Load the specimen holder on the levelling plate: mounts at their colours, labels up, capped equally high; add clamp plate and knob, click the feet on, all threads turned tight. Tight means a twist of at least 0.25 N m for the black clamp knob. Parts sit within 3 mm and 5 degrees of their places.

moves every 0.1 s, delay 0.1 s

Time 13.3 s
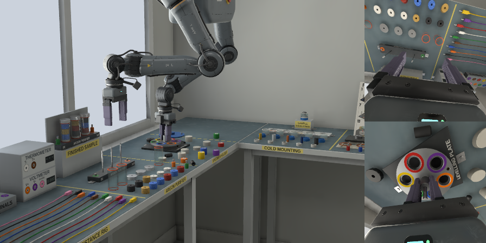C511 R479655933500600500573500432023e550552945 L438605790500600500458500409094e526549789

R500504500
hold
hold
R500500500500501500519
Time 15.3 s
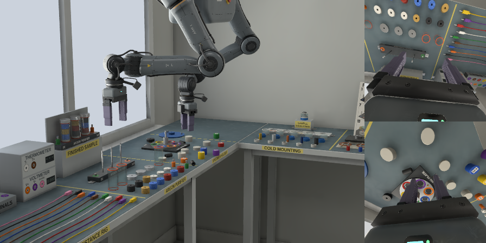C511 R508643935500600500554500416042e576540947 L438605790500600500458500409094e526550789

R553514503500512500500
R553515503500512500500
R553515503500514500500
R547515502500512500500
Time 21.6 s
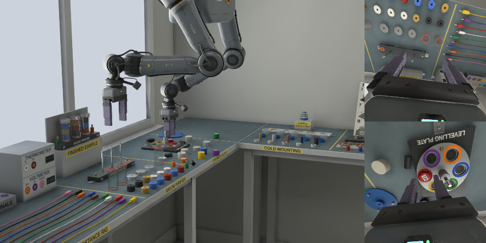C511 R484649945500600500460500408042e559555928 L438605790500600500458500409094e526549789

R515471473500489500500
R521486463500489500500
R524499458500490499500
R524507457500491500500
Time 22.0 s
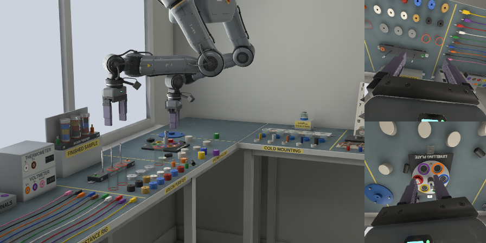C511 R492639929500600501477501403042e572551925 L438605790500600500458500409094e526549789

R523510457499491500500
R525510457499492500500
R524510456500492500500
R524510457500492500500
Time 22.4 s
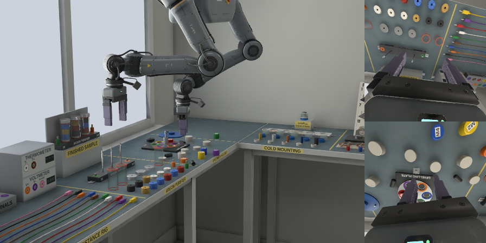C511 R502643912500600500488500401042e577546931 L438605790500600500458500409094e526549789

R523510458500492500500
R524510458500492500500
R524510458500490500500
R523511459499490500500
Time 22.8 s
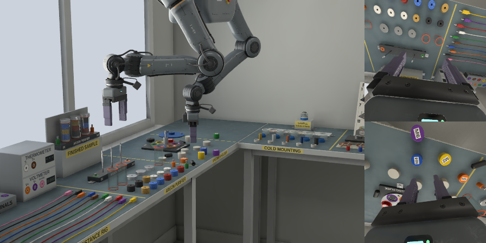C511 R512648894500600501501501400042e575545938 L438605790500600500458500409094e526549789

R518511468499493500500
R512511478
R505507489500499500500
hold
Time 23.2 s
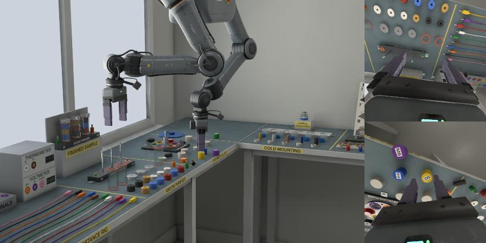C511 R519652881500600500509500400042e571548937 L438605790500600500458500409094e526549789

hold
hold
hold
hold
R501509499
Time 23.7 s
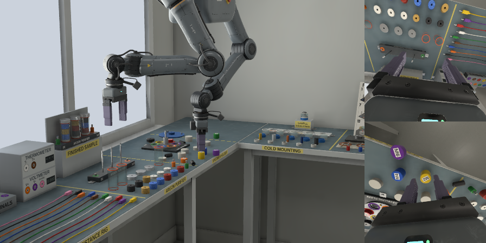C511 R519653881500600500510500400042e571548937 L438605790500600500458500409094e526549789

R501517499
R500516498
R500512499
R500507500
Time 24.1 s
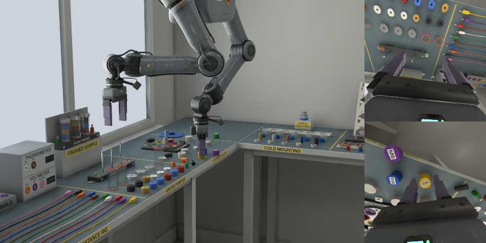C511 R519659880500600500510500400042e569550934 L438605790500600500458500409094e526549789

hold
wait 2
R500500500500500500460
R500500500500500500460
R500500500500500500460
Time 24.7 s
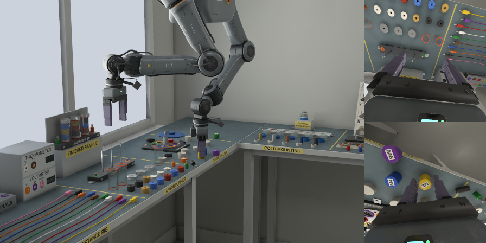C511 R519660881500600500510500400042e569550933 L438605790500600500458500409094e526549789

R500500500500500500465
hold
hold
R496497506500499500500
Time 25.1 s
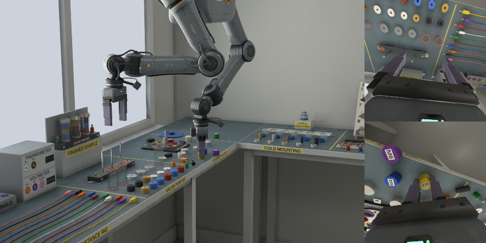C511 R519660881500600500510500400028e569550933 L438605790500600500458500409094e526549789

R488491516500497500500e499497513
R480485527500496500500
R475482533500494500500
R473480535500493500500
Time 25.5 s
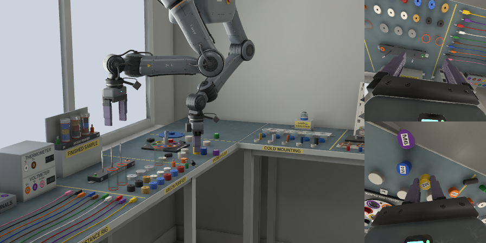C511 R513655889500600500514500401028e569549938 L437605790500600500458500409094e526550789

R472479536500493500500
R472479537500494500500
R473480536500494500500
R472480536500493500500
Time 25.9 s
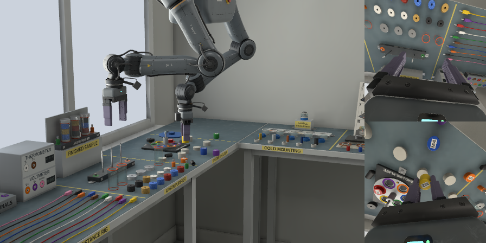C511 R501646905500600500525500403028e570547941 L438605790500600500458500409094e526550789

R472480536500493500500
R472480537500494499500e485510491
R473480537500494499500e478512491
R472481537500493500500e473513491
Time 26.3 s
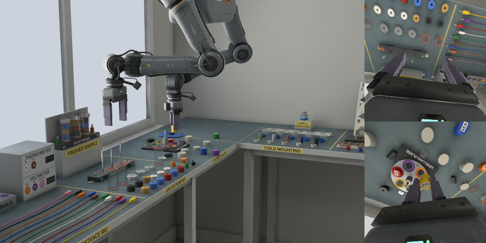C511 R488637922500600500534500406028e566550938 L438605790500600500458500409094e526549789

R472483536500492500500e468512496
R473493535501492499500
R475511532501491499500
R481529525500490500500
